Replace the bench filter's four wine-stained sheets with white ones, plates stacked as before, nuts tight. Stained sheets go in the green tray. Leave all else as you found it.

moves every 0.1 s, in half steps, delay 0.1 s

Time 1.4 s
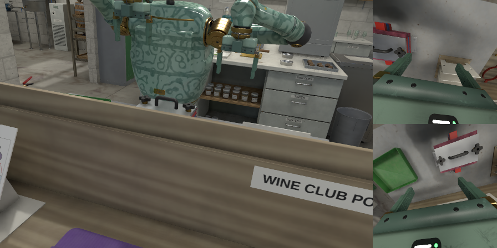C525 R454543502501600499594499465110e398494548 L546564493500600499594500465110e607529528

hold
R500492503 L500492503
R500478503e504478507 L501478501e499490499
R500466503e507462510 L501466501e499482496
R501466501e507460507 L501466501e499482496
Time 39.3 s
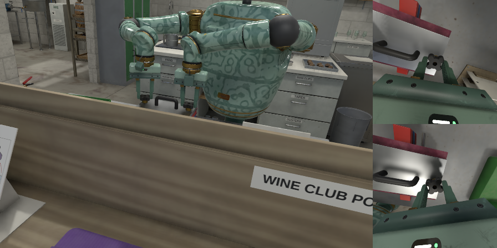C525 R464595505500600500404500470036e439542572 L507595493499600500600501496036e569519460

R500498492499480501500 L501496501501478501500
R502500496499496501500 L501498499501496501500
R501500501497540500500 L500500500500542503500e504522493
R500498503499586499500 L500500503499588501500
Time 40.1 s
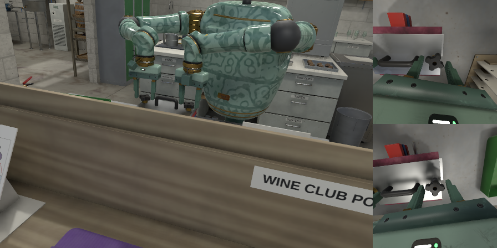C525 R464595504499600499408499538053e438536572 L507595493499600500575501434053e570527458

R500500500499614499500 L500500503499616501500
R501498501500616500500 L501500501497616500500
R501498501500616500500 L500498500499616499500
R501498501500614500500 L501500501500614500500
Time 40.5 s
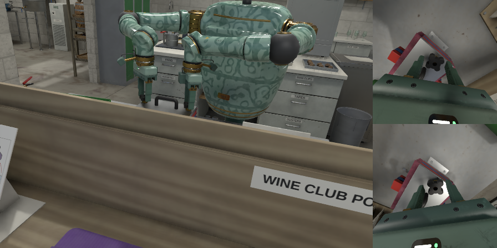C525 R464595504499600499466500594053e438531571 L507595493499600500501500400053e571535457

R501500501500614500500 L501500501500614500500e504542502
R500500500500614500500 L501500501499614501500
R500498500500616500500e503468497 L500500500499616501500
R501498501499616499500 L501500501497614500500
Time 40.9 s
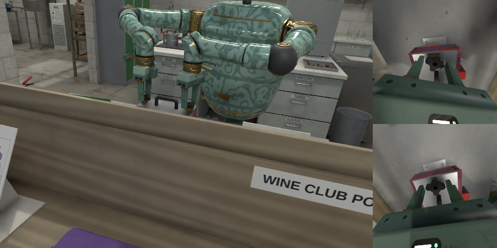C525 R464595504499600499547501588053e439526570 L507595493498600501427500432053e572543458

R501498501499616499500 L501500501497616500500
R501498501500616500500 L501498501499616501500e500538508
R501500501500614500500 L501500501500614500500
R500500500500616500500 L501500501500616500500
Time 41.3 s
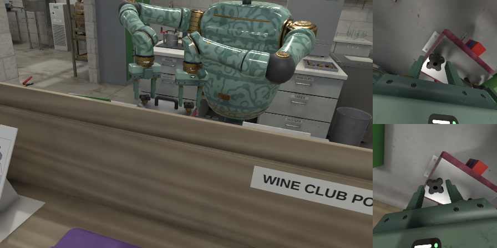C525 R464595504499600499597501524053e440520569 L507595493498600501400498509053e572551459

R500498500500614500500 L499500501499616501500e497536514
R501498501500614500500 L499500501499614501500
R501498501500614500500e512464492 L501500501497614500500e497538517
R501500501500608500500 L501498501497608500500
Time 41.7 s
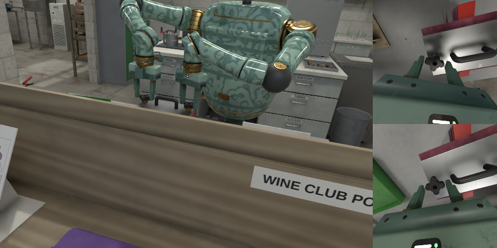C525 R464595504499600500583500444053e442514567 L507595493499600501440499580053e571558462

R499498501499578501500 L501498501500576500500
R500500503499542499460 L500500500500542500460
R501498501499520499460 L500500500500520500460
R501500501500512500460 L500500500500512500460
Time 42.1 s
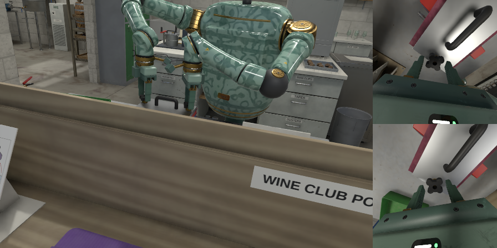C525 R464595504500600499547499412039e443510567 L507595493499600500485499599038e571561464

R501498501500504500464 L501498501500506500490
R501498501500500500500 L501498501500502500490
L501498501500500500490
hold
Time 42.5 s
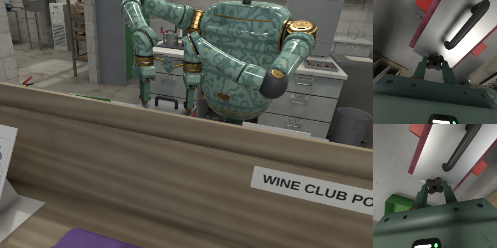C525 R464595504500600499544499410036e443510567 L507595493499600500489499599036e571561464

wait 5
R503496503 L503496503
hold
hold
R503496503500454500500 L503496503500452500500e502490496
R503496503501408501500 L503496503500406500500
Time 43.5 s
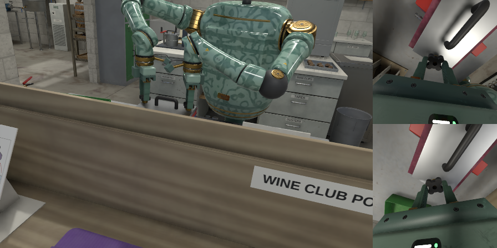C525 R464595504500600499547499412036e443511567 L507595493499600500486499599036e571561463

R503496503501386501500 L503496503500386500500
R503496503500384500500 L501496501500384500500
R503496503501384501500 L501496501500384500500e500464486
R501496504501384501500 L503496500501384501500
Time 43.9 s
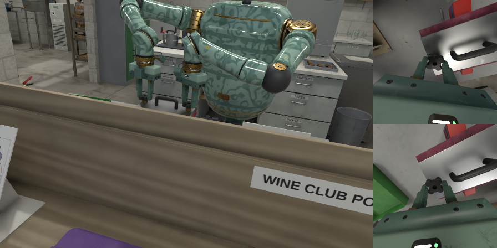C525 R464595504500600499596500472036e441518569 L507595493499600500418499558036e571553460

R500496503501382501500 L503496500501382501500
R500496503501382501500 L503496500501382501500
R500496503501384501500 L503496500500384500500e503468492
R500496503501384501500 L503496500501384501500
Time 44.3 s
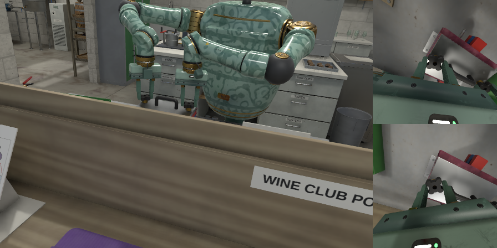C525 R464595504500600499585501553036e439524570 L507595493499600500403499478036e571545458

R497496503500384500500 L504496502501384501500
R499496501500382500500e496522507 L504496502503384500500
R497496500500384503500 L504496502501384499500
R497496500500384503500 L504496502501384499500
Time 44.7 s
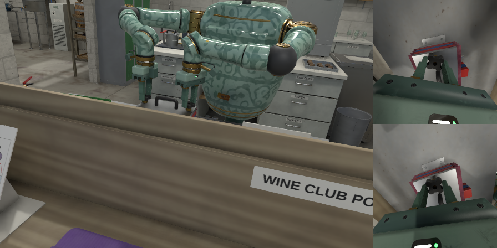C525 R465595504500600499518501598036e438529571 L507595493498600500451499413036e571538457

R497496500500384503500 L504496502503384500500
R497496500499382501500 L504496502503384500500e500464500
R497496497499384501500 L504494502503384500500
R497496497500384503500 L504494502503384500500
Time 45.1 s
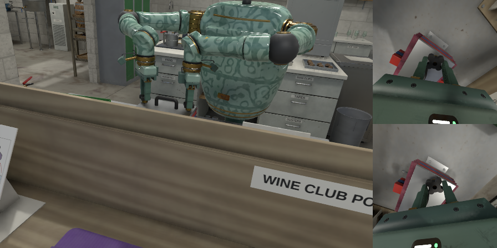C525 R465595505500600500439500579036e438535572 L507595493498600500532500405036e570530457

R497496497499384501500 L504494502503384500500
R499496496499382501500 L504494502504384502500
R499494496499384501500 L503494503504384502500e497466506
R500494494499390501500 L503494503504390502500
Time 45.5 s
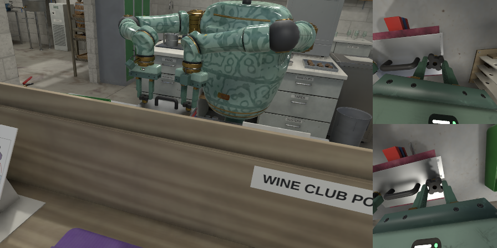C525 R464595505500600500400500508036e438540572 L507595493499600499592501460036e569522459

R500494494499420501500 L503494503504422502500
R502496496499456501517 L503494503501458501517
R502496496499478501500 L503494503501478501500
R502496496499496501500 L501496501501496501500
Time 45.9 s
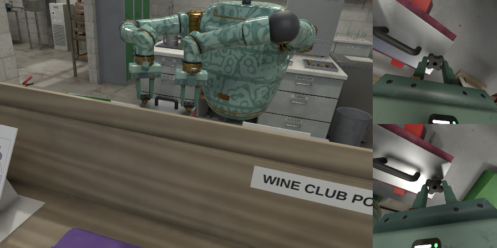C525 R464595505500600500408499460053e439543572 L507595493499600500600501508053e569518460

R501498499500540500500 L500500500501540501500
R500498500500586500500 L500500500500586500500
R499498501500610500500 L501500501499610501500
R500500503497616500500 L501500501499616501500
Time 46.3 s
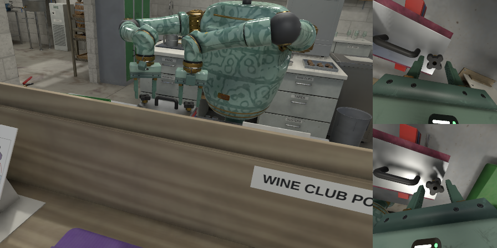C525 R464595504499600500400499497053e438539572 L507594493499600501596501470053e570522458

R501500501497616500500 L501500501497616500500e504544493
R501498501500614500500 L501500501499614499500
R500498500501616499500 L501500501499616499500
R500498500500614500500 L500500500499614501500
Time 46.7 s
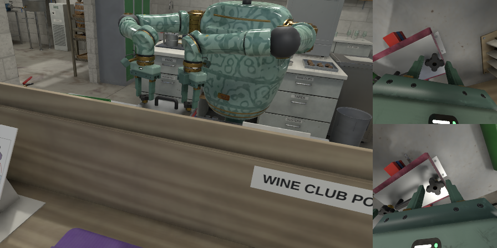C525 R464595505499600500431500572053e438534571 L507595493499600501542501409053e571531457

R501500501500614500500e502468496 L501500501499616501500
R501498501499614499500 L501500501499616501500
R500498500499616499500 L501498501499616499500e500540503
R501498501500616500500 L500498500499616499500
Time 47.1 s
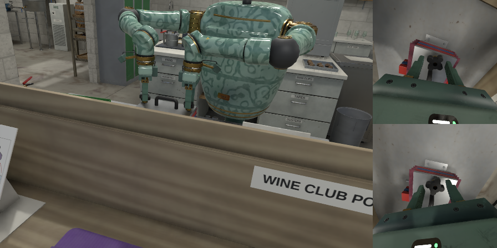C525 R464595504500600499507501600053e438528571 L508594493498600501460500408053e572539457

R501500501500616500500 L499500501499616501500
R501498501500616500500 L500500500499616501500
R501498501500616500500 L501500501499614501500
R500498500500616500500 L501500501499614499500e500538508
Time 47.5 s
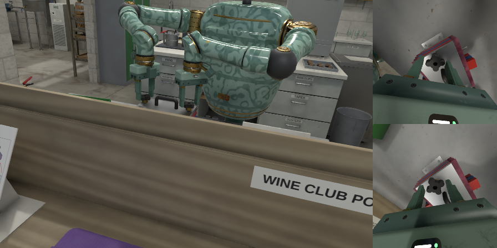C525 R464594504499600499579501561053e439523570 L507594493499600501405499468053e572546458

R499500501500614500500 L501500501497616500500
R500500503500614500500 L500500503499616501500
R501500501500616500500 L500498503500616500500e500538514
R501498501500616500500 L501498501500614500500
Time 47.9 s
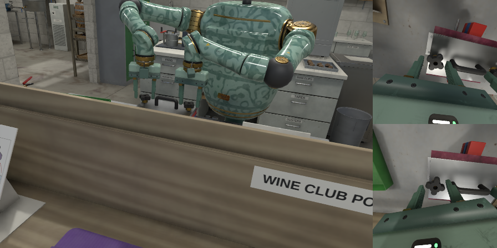C525 R464595504499600500599501483053e441517569 L507595493499600501413498549053e571554460

R500498500497616500500 L500500500499614501500
R501500501499608501500 L501500501499610501500
R501498501500576500500e512474492 L501500501499578501500e497526511
R500498500500542500460 L501500501500542500460
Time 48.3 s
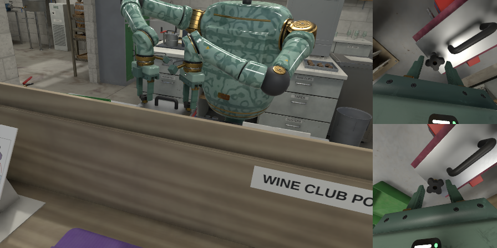C525 R464595504499600499557500418053e443511567 L507594493499600501474499596053e571560463

R500498500500520500460 L500500500500520500460
R500498500500504500460 L500498503500502500461
R501498501499458499490 L498498504500458500500
R501498501500412500490 L499498501500412500500e500474489
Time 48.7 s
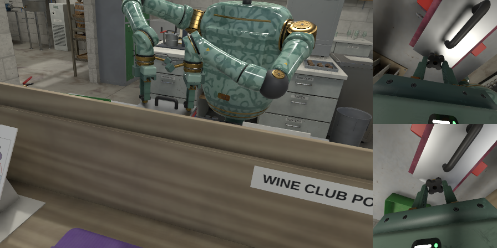C525 R464595504499600500548500413036e443511567 L508595493499600501483499599036e571560463

R501498501500388500490 L499498501500388500500
R501498501501384499500 L499498501500382500500
R501498501501384499500 L500498500500382500500e499460487
R501498501501384499500 L499498499500382500500
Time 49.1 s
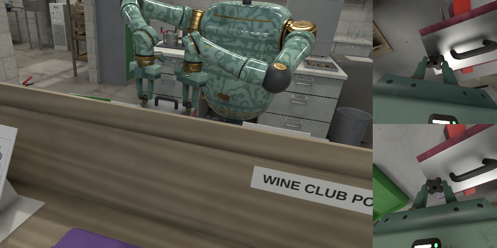C525 R464595504499600499596501473036e440518569 L507595494499600500419499558036e571553460

R501498501501386501500 L500498497500382500500
R500498503501384501500 L501498499500382500500e502464490
R499498501501384501500 L503496497500382500500
R499498501501384501500 L503496497501382501500
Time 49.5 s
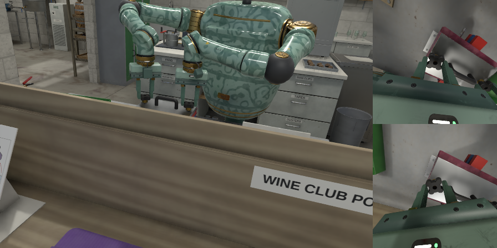C525 R464595504500600499585501553036e439524570 L507595494499600500402499479036e571545458

R499498501501384501500 L504496496501382501500
R499498501501384501500 L506496497501382499500e504464493
R499498501501384501500 L506496497501382499500
R497498500500384503500 L507496499501380499500
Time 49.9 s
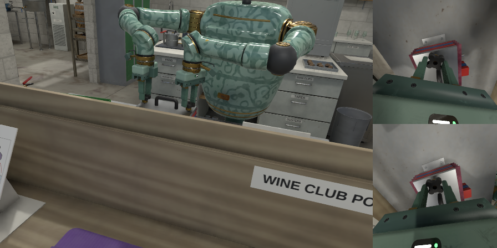C525 R464595505500600499517501599036e438530571 L507595494498600500450499413036e571538457

R499498499500386503500e500518500 L507496499501382499500
R499498499500386503500 L508496500503384497500
R499496499500386503500 L508496500503384497500
R499496499500386503500 L508496503504384499500e499464501
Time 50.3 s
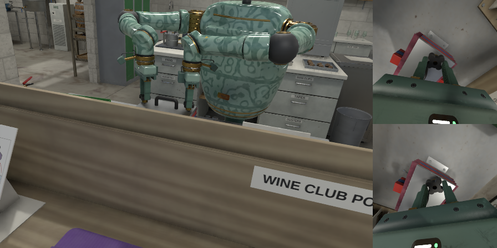C525 R464595505500600500438501579036e438534572 L506595493498600500531500405036e570529458

R500496497500386503500 L508496503503382500500e501464501
R500496497500384503500 L507496504503382500500e498462504
R500496497497384503500 L507496504503382500500
R500496497497390503500 L505496506504388502500
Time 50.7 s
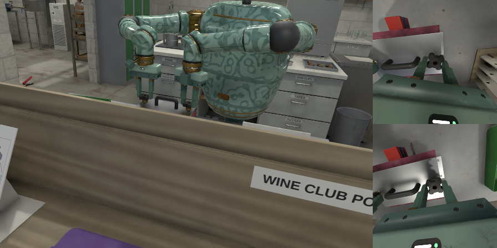C525 R464595505500600500400500507036e438540572 L507595493499600499591501460036e569522459

R502496496499422501500 L505496506504420502500
R502496496499458501517 L503496506503456500517
R502496496497480503500 L503496506503478500500
R501498499499488501500 L503496506501488501500
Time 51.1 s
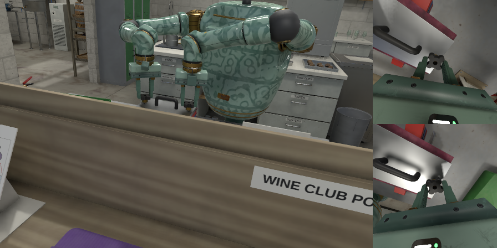C525 R464594504500600500408500460053e439542572 L507594493499600500600501508050e569517460

L501498501501492501500
R500500500
hold
hold
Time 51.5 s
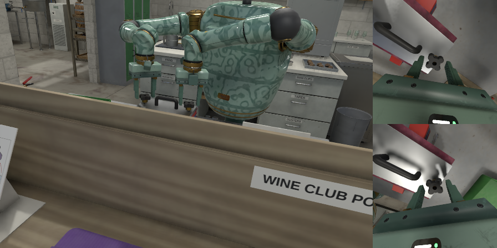C525 R464594504500600500410499456053e439543572 L507594493499600501599501512053e569517460

hold
hold
R501498501500546500500 L501500501500548500500
R501498501500592500500 L503500500497594500500
R500498500500614500500 L503500500497614500500
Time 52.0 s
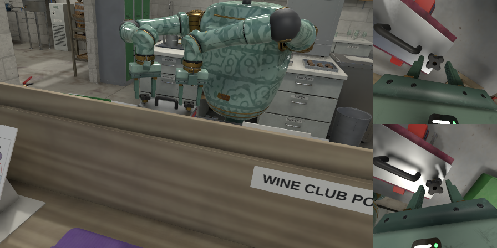C525 R464594504500600500403499477053e438540572 L507594493499600501599501490053e570520459

R500500500500614500500 L501498501500614500500e507544490
R501500501500616500500 L499500501500614500500
R501500501499616501500 L500500500499616501500
R501498501499614501500 L501500501497616500500
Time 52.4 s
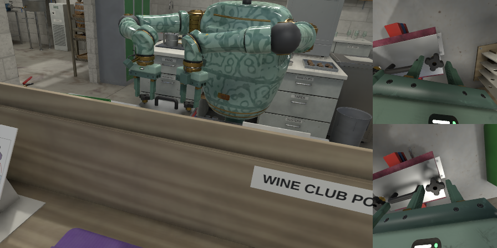C525 R464594504499600500418500557053e438535571 L507594493499600501560501420053e571529457

R500498503499614499500 L501500501497616500500
R500498503499616499500 L500500500500614500500e504540499
R500500500500616500500 L500500500500614500500
R501498499500614500500 L501500501499614501500
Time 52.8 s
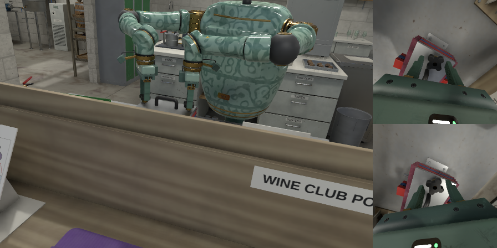C525 R464594505499600499487501599053e438530571 L507594493499600501480501402053e572536457

R501498501500614500500 L501500501497616500500e500538503
R500498503500616500500 L501498501497616500500
R501500501499614499500e504468496 L500498503500614500500
R500498500499614499500 L500498500500614500500
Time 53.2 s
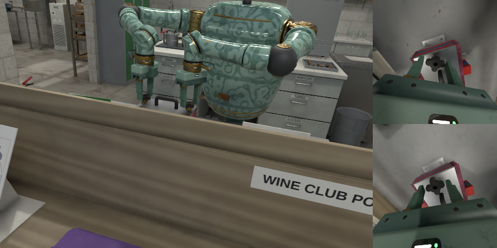C525 R464594504499600499564501577053e439524570 L507594493499600500414499449053e572544458

R501498501500616500500 L501500501499616501500
R501498501500616500500 L501500501499616501500e500540511
R500500500500616500500 L501500501499616501500
R500500500500614500500 L500500500499614501500
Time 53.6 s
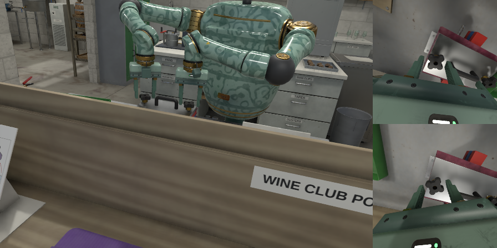C525 R464594504499600499599501514053e440519569 L508594493499600501402499520053e572550459

R501500501500614500500 L500500503497614500500e497538514
R501498501499616499500 L501500501497616500500
R501498501497610500500 L501500501500610500500
R500498500500578500500 L500498500500578500500
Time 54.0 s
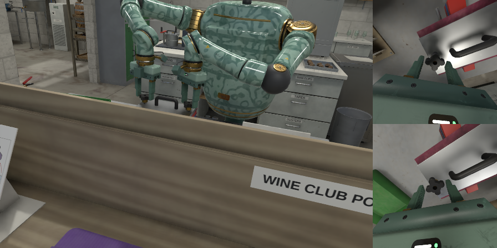C525 R464594504500600499570500428053e442512568 L508594493499600500458499591053e571559463

R500498500500542500460 L500500500500542500460
R500498500500520500460 L500500500500520500460
R501500501500504500460 L501500501500504500460
R501500501500460500490 L500498503500458500490e500492497
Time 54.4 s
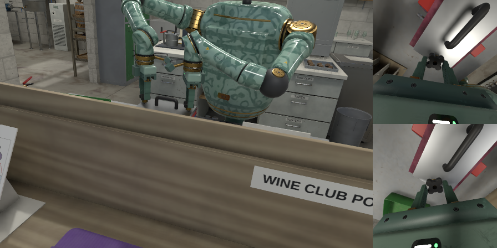C525 R464594504499600499546500411036e443510567 L507594493499600501486499599036e571560463

R501500501500412500490 L500498503500412500490
R501500501500388500490 L501498501500390500490
R501500501500384500500 L501498501500384500500e502464484
R501500501501384501500 L501498501500384500500
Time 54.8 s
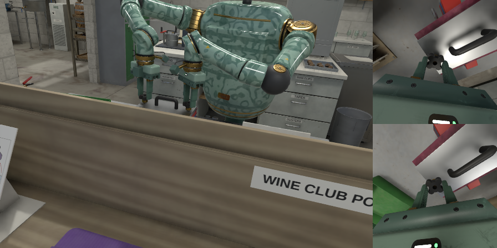C525 R464594504499600499583500444036e441514568 L507594493499600501440499580036e571556461

R501500501501384501500 L503498500500384500500
R500500503501384501500 L503498500501384499500
R500500503501384501500 L503498500503384500500e502466490
R499498501501384501500e496520504 L503498500500384500500
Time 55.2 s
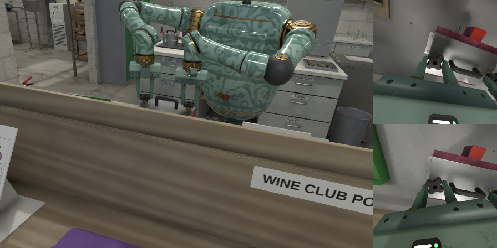C525 R464594504500600499594501534036e439522570 L507594494499600501400499498036e571546458

R499498501501384501500 L504498499500384500500
R499498501501384501500 L504498499500384500500
R499498501500384503500 L504498499501384499500e503466494
R499498501500386503500 L506498500501386499500
